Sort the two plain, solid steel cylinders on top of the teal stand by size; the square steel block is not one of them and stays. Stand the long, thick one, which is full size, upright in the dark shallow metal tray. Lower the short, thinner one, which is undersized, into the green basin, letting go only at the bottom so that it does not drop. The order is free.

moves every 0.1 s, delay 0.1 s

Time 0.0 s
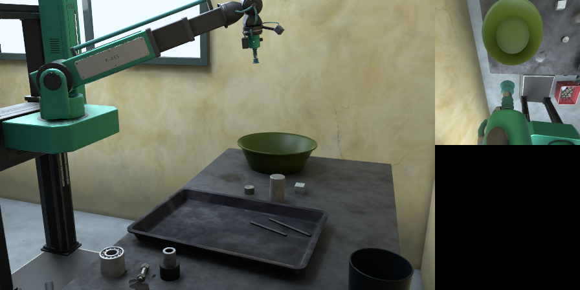C515 R535527623512599508484510402040e506488616

hold
R500503495
R500507488500501499500
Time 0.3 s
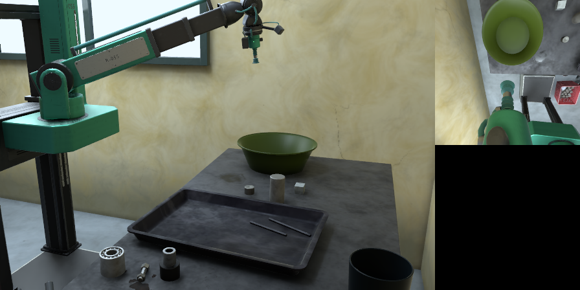C515 R535528622512599508484510402040e506488616

R499513479500503498500
R498518470499505497500
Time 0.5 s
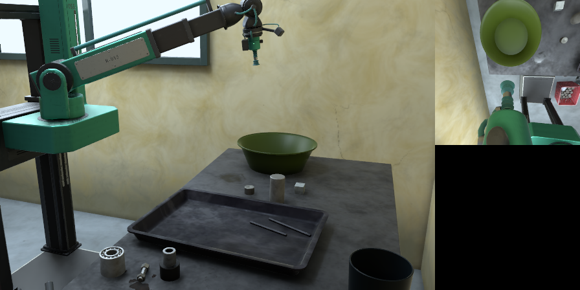C515 R535529619513599508483510402040e506489614

R499522463499506496500
R499526458499507495500
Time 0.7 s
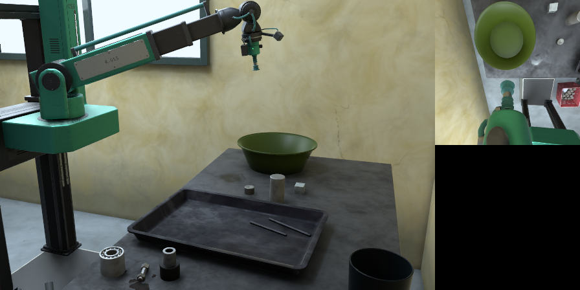C515 R534535610516598506478510403040e503495606

R499527456499508494500
R499528455499509493500
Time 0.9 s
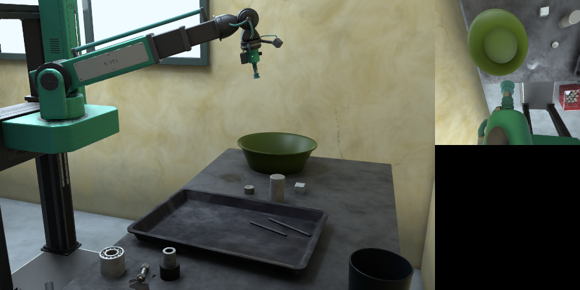C515 R534540603519598505474510404040e502498603

R499528456498509493500
R499528456498509494500
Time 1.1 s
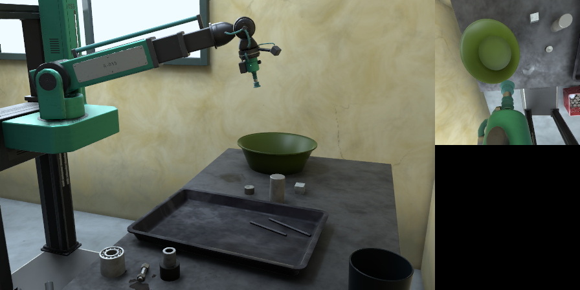C515 R533547591526597502467511406040e497507592

R500529457498510493500
R501530456499510493500
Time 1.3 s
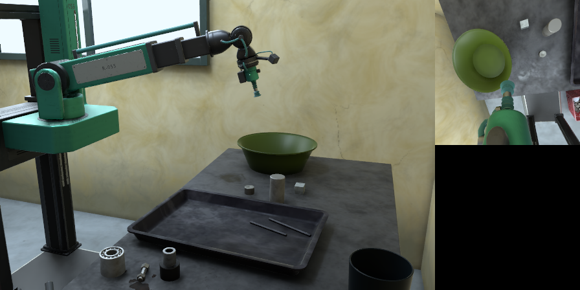C515 R533554581531595499461511409040e494513585

R500530457499510493500
R501529457498510493500
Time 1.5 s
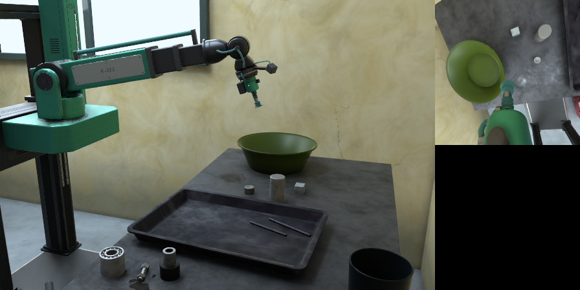C515 R533560572535593496454513412040e492519578

R501530459498509493500
R502532458498509494500
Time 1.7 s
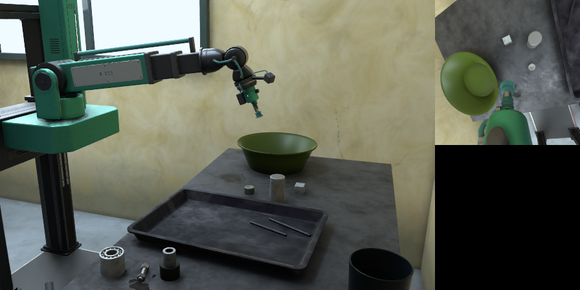C515 R533567563540591492449514415040e490525573

R503532459499508494500
R505532461499507495500
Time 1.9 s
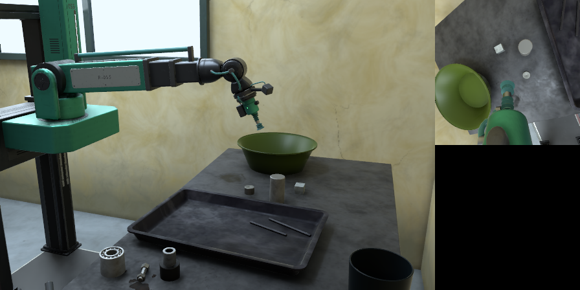C515 R533574554543590488445516418040e489532566

R505530467499506496500
R506527475499505497500
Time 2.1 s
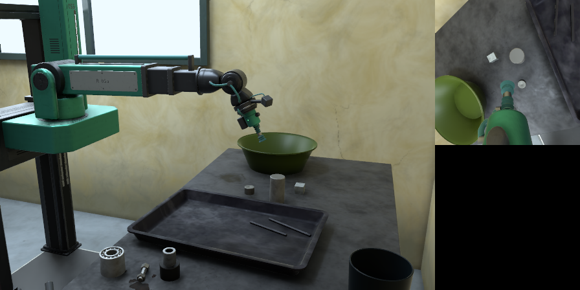C515 R534579547545588486442517420040e489535563

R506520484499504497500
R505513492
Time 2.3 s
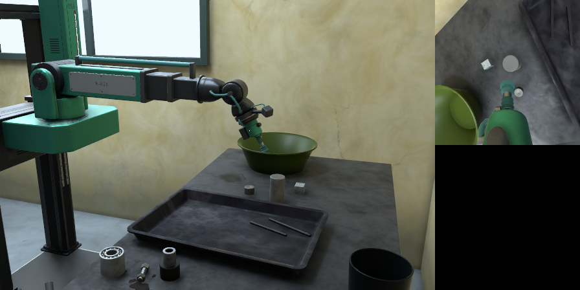C515 R535585542547587484439518422040e489542559

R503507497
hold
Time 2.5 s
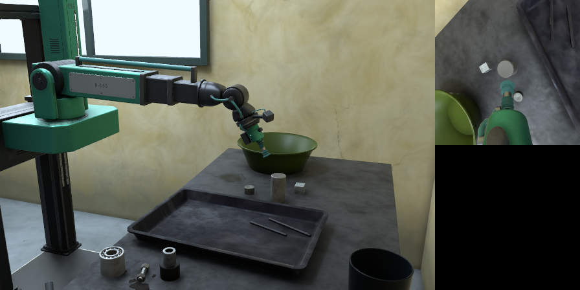C515 R536587541547587483439518423040e490544558

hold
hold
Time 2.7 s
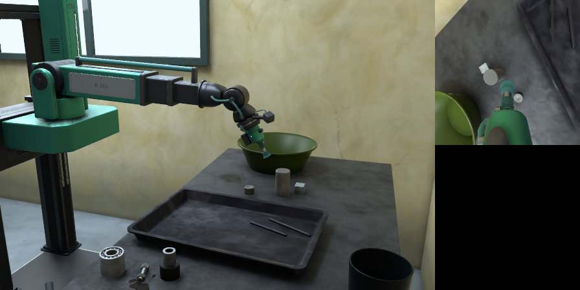C515 R536587541547587483439518423040e490544558

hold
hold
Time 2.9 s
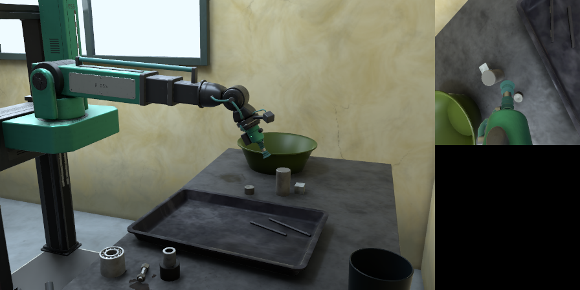C515 R536587541547587483439518423040e490544558

R501500501
R503500506
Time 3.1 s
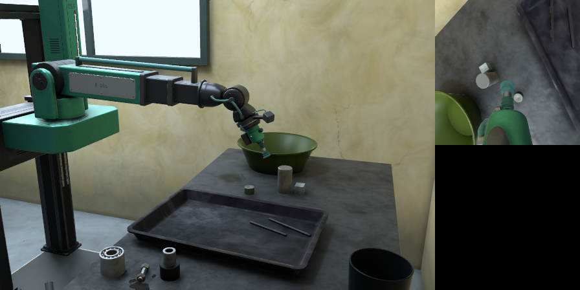C515 R536587541547587483439518423040e490544558

R506500513501500500500
R509500522502500499500
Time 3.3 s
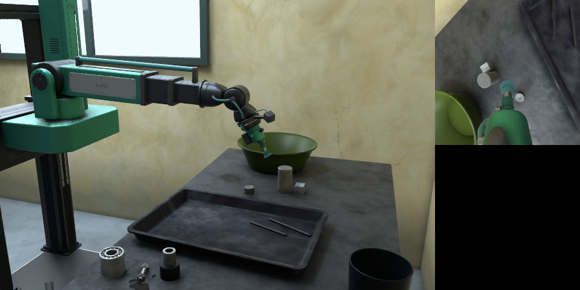C515 R537587544547587484439518423040e491544560

R511500528503499499500
R511500528
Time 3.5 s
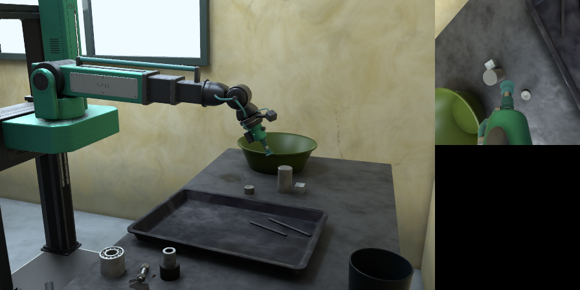C515 R540587550548587486440520423040e493544564

R511500526502499499500
R508500519
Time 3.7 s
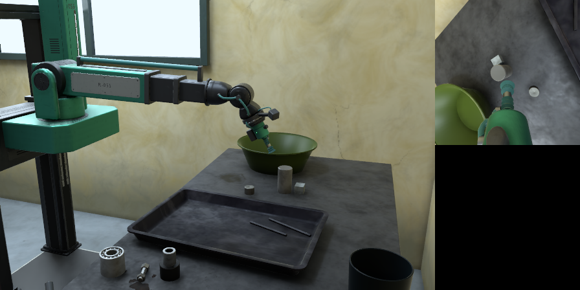C515 R543587556548587487440522423040e495544568

R505500512501500500500
R503500506501500500500
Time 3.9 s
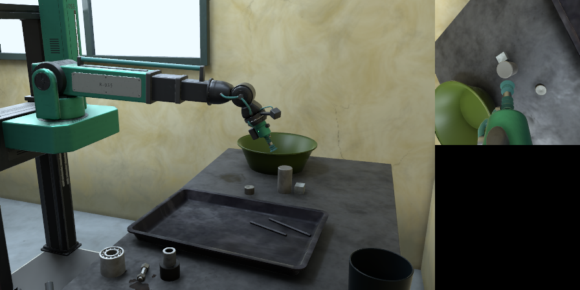C515 R544587558549586487440522423040e496544570

hold
hold
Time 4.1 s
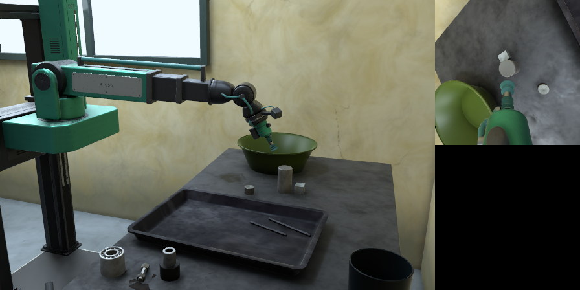C515 R544587559549587488440523423040e497544571

hold
hold
R506502499501500506500
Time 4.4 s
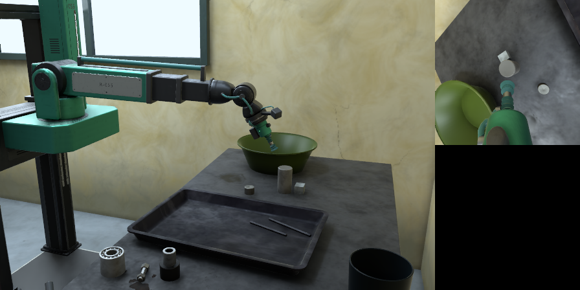C515 R544587559549587488440523423040e496544571

R512506498503500512500
R514509497503500515500
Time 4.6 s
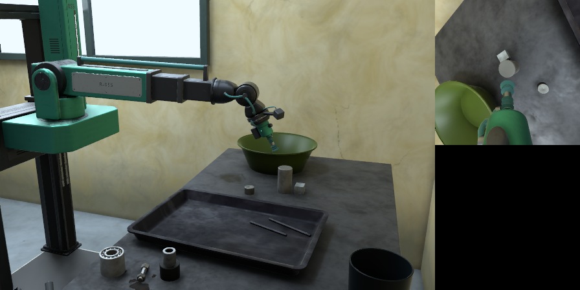C515 R546589558541591490439519423040e502544569

R512510497503500517500
R510510498504500518500
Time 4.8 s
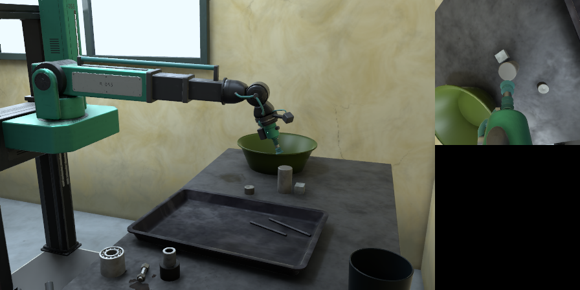C515 R549591558530595492437514424040e510544567

R509511499504500518500
R508514499504500518500
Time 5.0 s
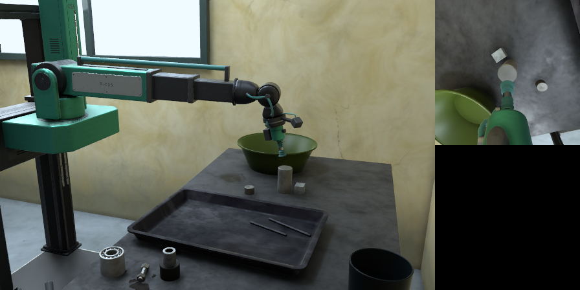C515 R551593557517598496435508424040e519544565

R506516499504500516460
R503516499502500511500
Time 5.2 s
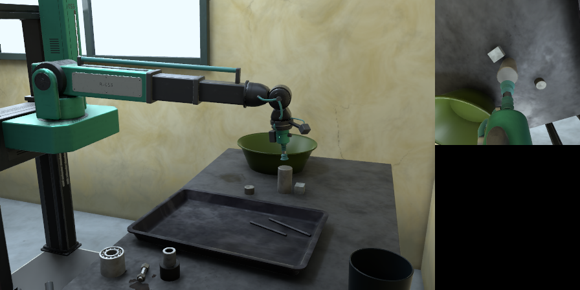C515 R552596557505600499435502424040e526547563

R500514500501499505500
R500511500
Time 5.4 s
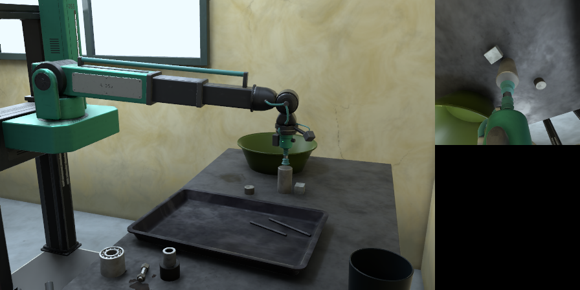C515 R553599557501600500435500424040e528548563

R500508500
R500504500
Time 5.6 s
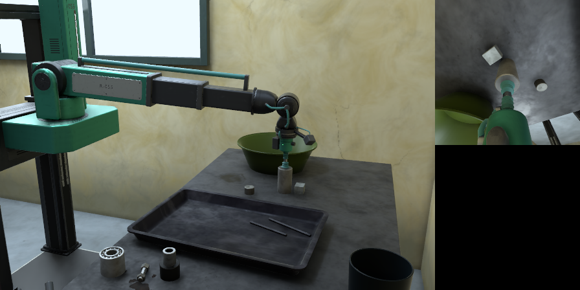C515 R553601557500600500435500424000e528550563

hold
hold
R499494499
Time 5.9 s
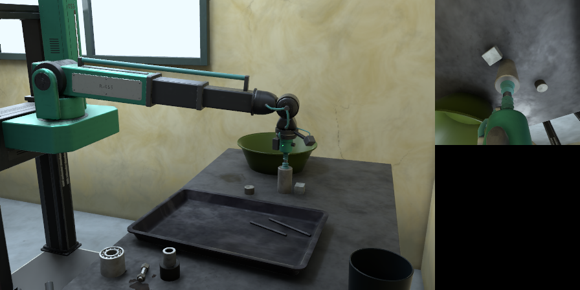C515 R553601557500600500435500424000e528551563

R498486497500501500500
R494474490500502500500
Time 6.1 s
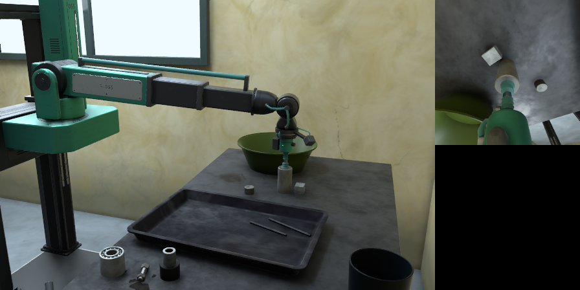C515 R552601557500600500435500424000e528551563

R488467482500504500500
R482466471500505500500
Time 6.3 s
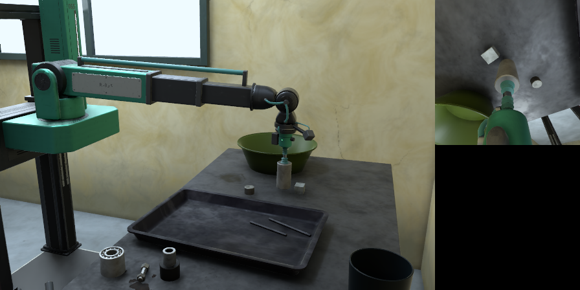C515 R550593553500600500433500426000e526544559

R477469462500506500500
R473475456500508500500
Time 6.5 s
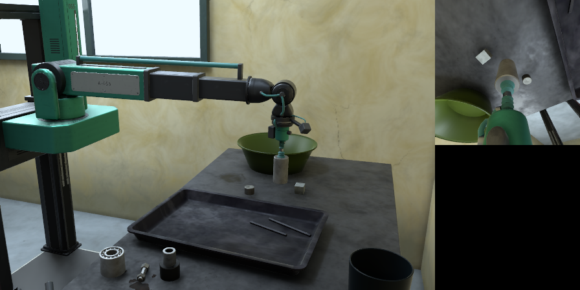C515 R545587545500600500430500429000e521538552

R471481455500509500500
R471487454499509500500
